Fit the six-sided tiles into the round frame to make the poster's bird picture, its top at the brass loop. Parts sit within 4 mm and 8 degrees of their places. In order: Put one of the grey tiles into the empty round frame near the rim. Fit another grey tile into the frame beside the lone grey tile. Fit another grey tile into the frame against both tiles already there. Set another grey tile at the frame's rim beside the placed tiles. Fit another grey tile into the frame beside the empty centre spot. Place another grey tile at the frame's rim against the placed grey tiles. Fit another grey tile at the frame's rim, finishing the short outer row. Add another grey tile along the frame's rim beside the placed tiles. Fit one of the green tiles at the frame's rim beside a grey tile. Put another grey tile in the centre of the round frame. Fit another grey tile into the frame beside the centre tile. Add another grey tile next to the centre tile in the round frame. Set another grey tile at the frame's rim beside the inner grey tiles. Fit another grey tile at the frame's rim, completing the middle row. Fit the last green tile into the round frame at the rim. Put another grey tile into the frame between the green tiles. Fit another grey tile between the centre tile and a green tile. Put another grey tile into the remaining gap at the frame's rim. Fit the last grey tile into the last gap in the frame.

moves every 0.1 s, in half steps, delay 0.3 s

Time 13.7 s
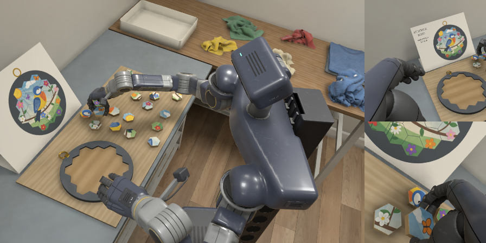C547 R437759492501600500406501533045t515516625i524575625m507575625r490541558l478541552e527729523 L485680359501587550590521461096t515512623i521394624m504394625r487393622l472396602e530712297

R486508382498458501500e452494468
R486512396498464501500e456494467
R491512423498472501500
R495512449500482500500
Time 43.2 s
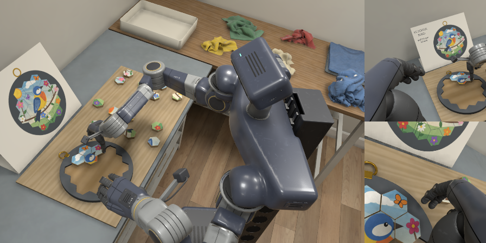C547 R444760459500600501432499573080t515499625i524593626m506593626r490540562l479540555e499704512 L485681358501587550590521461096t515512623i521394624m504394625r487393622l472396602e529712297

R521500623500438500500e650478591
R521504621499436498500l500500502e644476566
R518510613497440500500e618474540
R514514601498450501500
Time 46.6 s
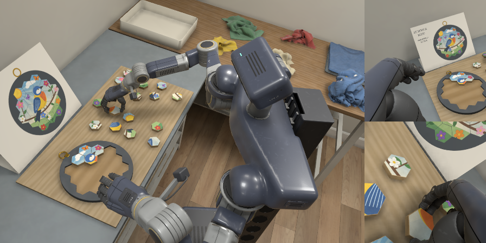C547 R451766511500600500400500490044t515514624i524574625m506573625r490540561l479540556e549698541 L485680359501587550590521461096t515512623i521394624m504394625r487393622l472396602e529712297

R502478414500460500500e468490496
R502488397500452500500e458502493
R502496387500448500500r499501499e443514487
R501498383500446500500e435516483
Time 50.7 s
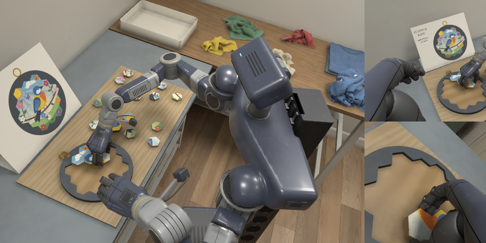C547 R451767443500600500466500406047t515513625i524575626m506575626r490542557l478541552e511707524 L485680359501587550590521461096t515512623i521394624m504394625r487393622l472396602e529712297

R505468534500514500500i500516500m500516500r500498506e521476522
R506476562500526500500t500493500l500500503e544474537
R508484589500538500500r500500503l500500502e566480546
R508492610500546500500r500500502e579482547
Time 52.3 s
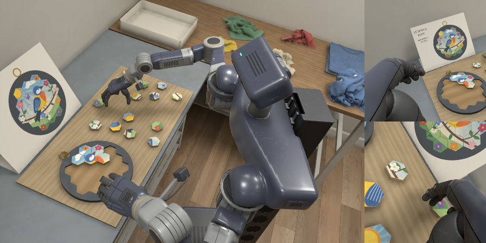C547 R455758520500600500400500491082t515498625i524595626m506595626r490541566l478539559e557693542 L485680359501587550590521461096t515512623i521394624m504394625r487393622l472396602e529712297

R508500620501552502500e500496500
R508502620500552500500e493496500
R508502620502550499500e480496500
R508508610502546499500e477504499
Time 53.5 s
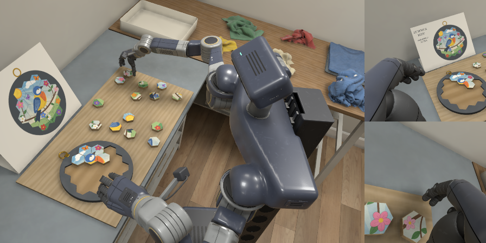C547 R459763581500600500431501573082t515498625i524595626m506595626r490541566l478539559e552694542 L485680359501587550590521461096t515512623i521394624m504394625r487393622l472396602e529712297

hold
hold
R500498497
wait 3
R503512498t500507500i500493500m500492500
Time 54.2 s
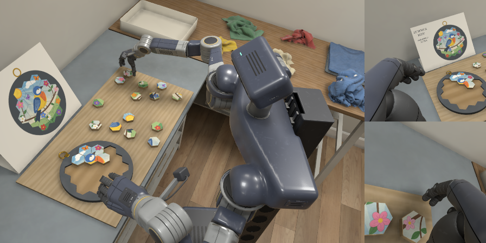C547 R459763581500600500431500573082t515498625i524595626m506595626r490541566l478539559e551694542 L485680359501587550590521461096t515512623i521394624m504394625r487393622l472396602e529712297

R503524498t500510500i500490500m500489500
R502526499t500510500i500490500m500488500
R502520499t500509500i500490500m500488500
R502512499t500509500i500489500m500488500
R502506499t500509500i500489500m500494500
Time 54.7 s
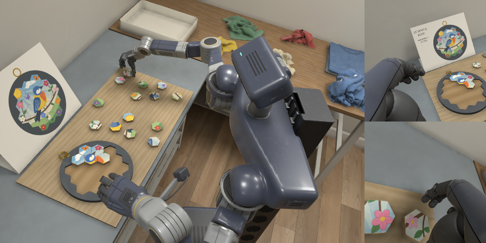C547 R459767581500600500431500573066t515506625i524587626m506586626r490541566l478539559e551697541 L485680359501587550590521461096t515512623i521394624m504394625r487393622l472396602e529712297

Rt500509500i500494500m500495500
Rt500499499i500499499m500498499
Rt501503499i499498499m500496498r500500498l501500498
Rr500500497
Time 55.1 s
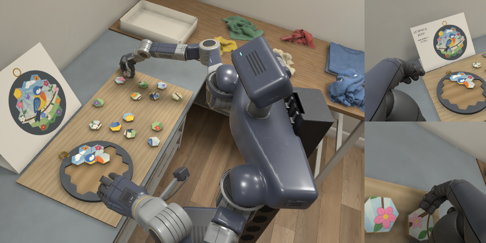C547 R459770581500600500431500573046t515515625i524575626m506575626r490541566l478539559e551698541 L485680359501587550590521461096t515512623i521394624m504394625r487393622l472396602e529712297

R502494499t501508499i500496499m500495499l501501497
R503488498i500496500r500500497
R503476498r500500497l501500498
R502466496500498503500t500507500l500500498e507480502
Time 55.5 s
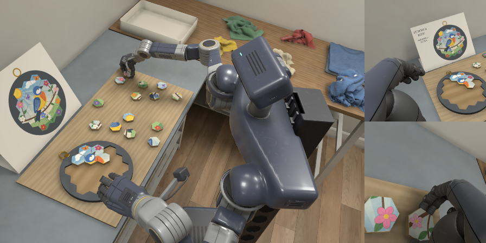C547 R459770581501600500431500573045t515514624i523575625m506574625r490540564l479539558e551698541 L485680359501587550590521461096t515512623i521394624m504394625r487393622l472396602e529712297

R501458487501490502500r500500497l500500498
R500458470500478500500
R500466443500460500500r500501498l500501498
R500478418500444500500
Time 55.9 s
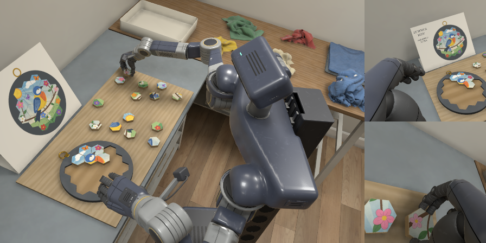C547 R459764580500600500430500571045t515514624i524574626m506573625r490540561l479540555e553694542 L485680359501587550590521461096t515512623i521394624m504394625r487393622l472396602e529712297

R500488401500432500500e529514499
R498496392500424500500t499508499r500501499e519518499
R498498388498422501500e510528497
R499500387497422500500e498534497
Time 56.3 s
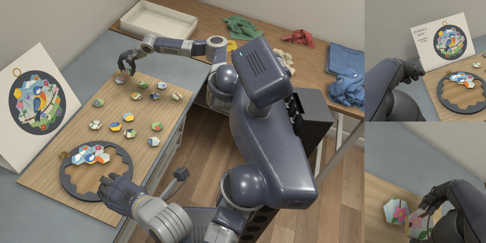C547 R459758566500600500410500544045t515514625i524574626m506573625r490541559l478541553e560694542 L485680359501587550590521461096t515512623i521394624m504394625r487393622l472396602e530712297

R499498387499420498500e485534496
R498498385500420500500e472532496
R498498388498422501500e462526495
R499500390498422501500e449520495
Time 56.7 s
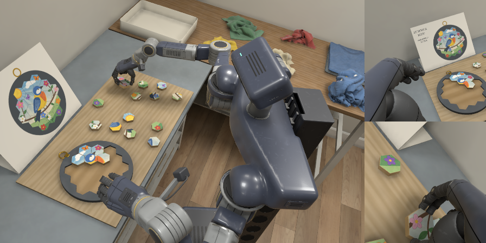C547 R458758542500600500401500487044t514514624i524574626m506573625r490542558l478541553e560701541 L485680359501587550590521461096t515512623i521394624m504394625r487393622l472396602e529712297

R498500388500420500500e438516493
R498500388500420500500e426510490
R499498390499422498500e419506484
R499498390499422498500e415506478
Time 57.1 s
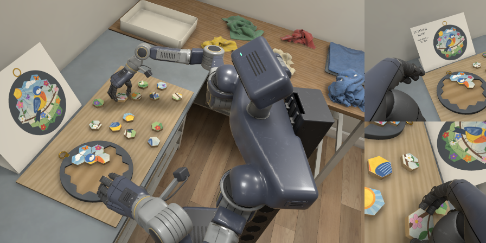C547 R457758518500600500426500433044t514514624i524574626m506573625r490542558l478541553e550705540 L485680359501587550590521461096t515512623i521394624m504394625r487393622l472396602e529712297

R499500390500422500500e407500471
R499500390500422500500e400496461
R499500390500424500500e397494451
R499502390498424501500t501507499e399496440
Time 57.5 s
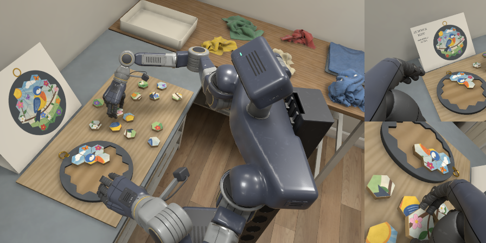C547 R457758493500600500477500403044t514514624i524574626m506573625r490542558l478541553e531706535 L485681359501587550590521461096t515512623i521394624m504394625r487393622l472396602e529712297

R499506397498430501500e406500432
R500510411500438500500e415500428
R501514433500452500500e438502439
R501514454500468500500e460502455
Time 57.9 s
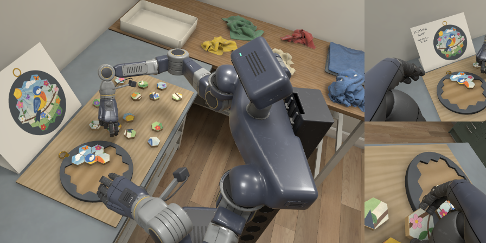C547 R456759469500600500534500406044t514514624i524574626m506573625r490542558l478541553e510705523 L485680359501587550590521461096t515512623i521394624m504394625r487393622l472396602e529712297

R502508479500484500500
hold
hold
hold
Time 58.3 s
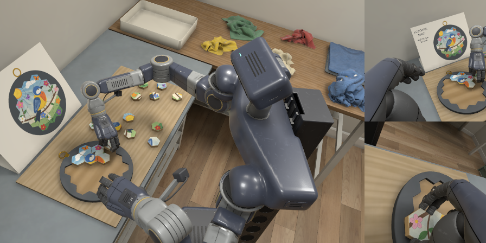C547 R456762455501600500562500422044t515514624i524574626m506573625r490542558l478541553e500705513 L485681358501587550590521461096t515512623i521394624m504394625r487393622l472396602e529712297

hold
hold
R503500500
R502500503
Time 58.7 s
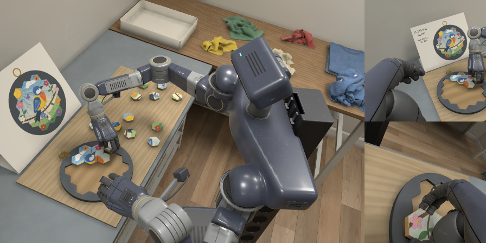C547 R456762455501600500563500422044t515514624i524574626m506573625r490542558l478541553e500705513 L485681359501587550590521461096t515512623i521394624m504394625r487393622l472396602e529712297

R502500503
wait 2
R505500496500498500500
R506502495501496502500
R505506496501496502500
R503506500
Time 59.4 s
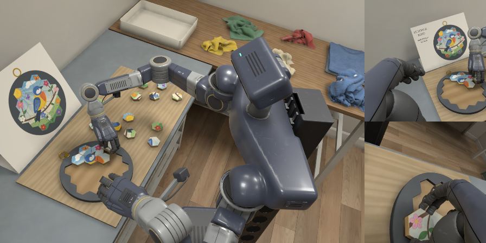C547 R456762456501600500563500422044t515514624i524574626m506573625r490542558l478541553e500705513 L485680359501587550590521461096t515512623i521394624m504394625r487393622l472396602e529712297

R503508500
R503510500
R500508497
R498506497
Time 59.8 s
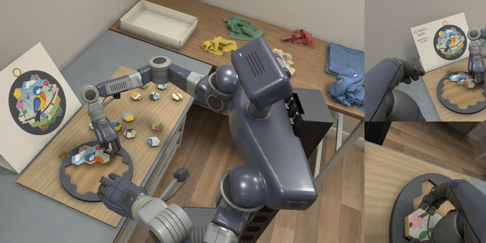C547 R456763455500600500564500424044t515514624i524574626m506573625r490542558l478541553e500706513 L485681359501587550590521461096t515512623i521394624m504394625r487393622l472396602e529712297

R500508497
R502508499
R501506502
R502504503
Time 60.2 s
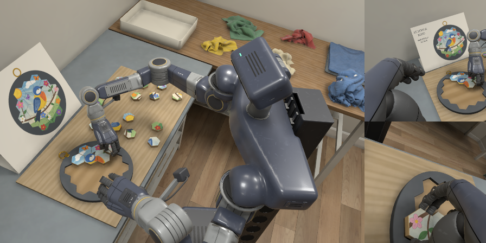C547 R456765454500600501564500423044t515514624i524574626m506573625r490542558l478541553e500707512 L485680359501587550590521461096t515512623i521394624m504394625r487393622l472396602e529712297

hold
hold
hold
Rt500504500i500499500m500498500
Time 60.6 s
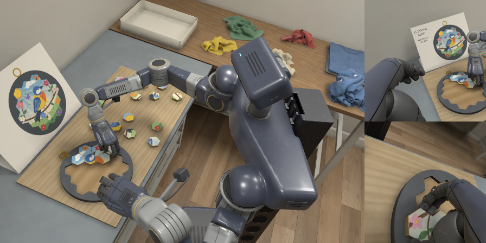C547 R456767454500600500564500423044t515514624i524574626m506573625r490542558l478541553e500708512 L485680359501587550590521461096t515512623i521394624m504394625r487393622l472396602e529712297

Rt499500500i500500501m500499500
R503496500t500498500i500502500m500501500
R503494500t500497500i500503500m500503500
R501484502t500496500i500504500m500504500
R502472503t500493500i500510500m500510500r500500502l500500502
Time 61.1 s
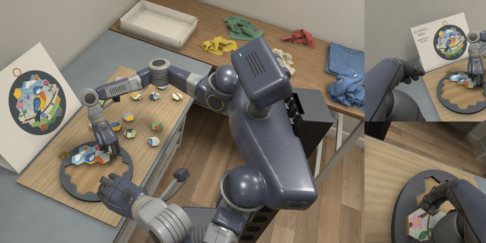C547 R456767454500600501564500423047t514513624i524575626m506574626r490542558l478541553e500708512 L485681359501587550590521461096t515512623i521394624m504394625r487393622l472396602e529712297

R505468514500502500500t500486500i500517500m500517500r500498503l500499504e503480510
R510470530500504500500i500516499m500516500r500497504
R516476555500508500500t501493500r500498504l500500503
R522484578500512500500r500500502l500500502
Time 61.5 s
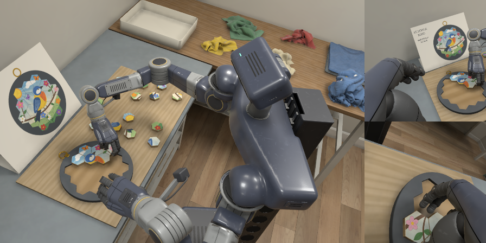C547 R456762456500600500564500423065t514505624i524586626m506585626r490541560l478540554e500705514 L485680359501587550590521461096t515512623i521394624m504394625r487393622l472396602e529712297

R525492596500514500500m500502500r500500502e555496552
R528498603499516498500r500500502l500500501e559492551
R529502608499516498500l501500501e560496545
R529504605500516500500r500501502l501499502e560502538
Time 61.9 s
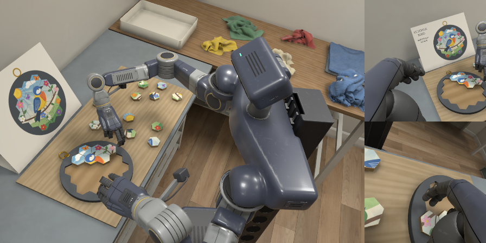C547 R460758471500600500557501418082t515498624i524595625m506595626r490540563l478540558e510704524 L485680359501587550590521461096t515512623i521394624m504394625r487393622l472396602e530712297

R526510597500516500500e551502530
R522514585500512500500
R517518564502510499500
R513518542
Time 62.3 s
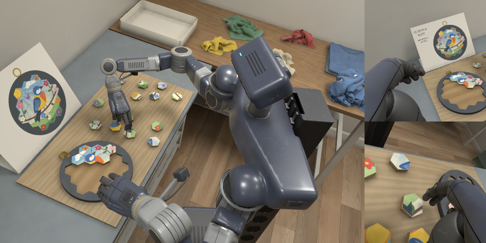C547 R466760494500600500547500412083t515498624i524595625m506596626r490540566l479539559e524704533 L485680359501587550590521461096t515512623i521394624m504394625r487393622l472396602e529712297

R508512521500502500500
hold
hold
hold
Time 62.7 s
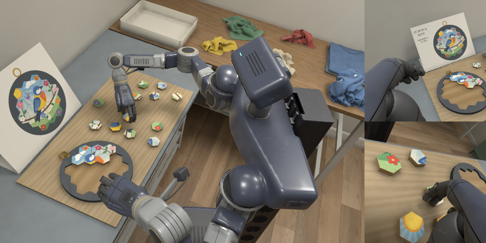C547 R469763505501600499542499409083t515498624i524595625m506596626r490540566l479539560e528705534 L485680359501587550590521461096t515512623i521394624m504394625r487393622l472396602e529712297

hold
R502512499501502502500t500504500i500495500m500496500
R502526499t500512500i500487500m500489500
R502528499t500512500i500487500m500489500
R502522499t500511500i500487500m500488500
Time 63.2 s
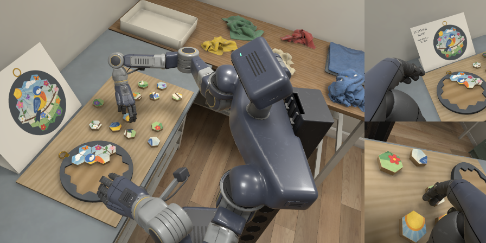C547 R469763504500600500542500409082t515498624i524595625m506595626r490540566l479539560e529706534 L485680359501587550590521461096t515512623i521394624m504394625r487393622l472396602e529712297

R502514499502500499500t500510500i500488500m500488500e493498498
R502506499t500510500i500495500m500489500
R500500500t500508500i500495500m500494500
Rt500499500i500499500m500500499
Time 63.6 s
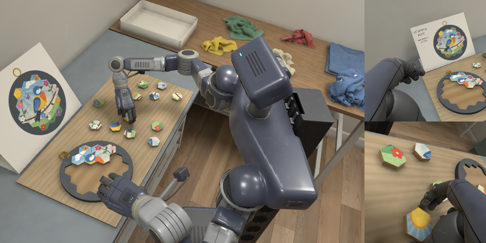C547 R469769504500600500542500409055t515511625i524580625m506582626r490540566l479539560e528708534 L485680359501587550590521461096t515512623i521394624m504394625r487393622l472396602e529712297

Rt500503499i499496499m500498498r500500498l500500498
Rt500505499m500497499r500500497
R503496500t500507499i499495500m500496500l501500497
R503490500i500496500r500500497
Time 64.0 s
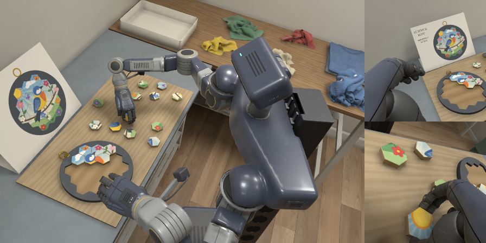C547 R468770504500600501542500409046t515515625i524575625m506576625r490540566l479539560e528708534 L485680359501587550590521461096t515512623i521394624m504394625r487393622l472396602e529712297

R502476499t500507499i500495500r500500497l501500497
R500466497501502502500m500496499
R494460485500510500500r500500497l500500498
R485460469500522500500
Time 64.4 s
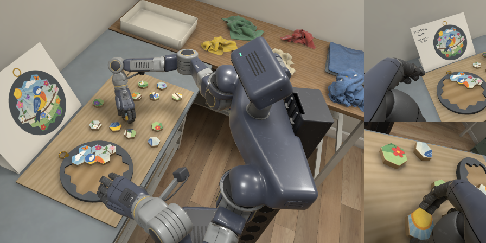C547 R468768504500600501542500409045t515515624i524574625m506575626r491540562l479539557e528707534 L485680359501587550590521461096t515512623i521394624m504394625r487393622l472396602e529712297

R466468443500538500500t501508499r499501498l500501498e493496498
R452478421500556500500e489500495
R441488402500568500500e488504494
R436496391500574503500r500501499l500501499e484504492
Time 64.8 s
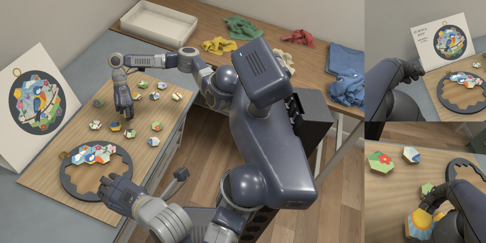C547 R466760500500600501530501405044t515515624i524574626m507574625r491540559l479539554e528705534 L485680359501587550590521461096t515512623i521394624m504394625r487393622l472396602e529712297

R435498387500578503500e473498487
R434498389498578501500e460484482
R440498398498572501500
R446500406501566502500
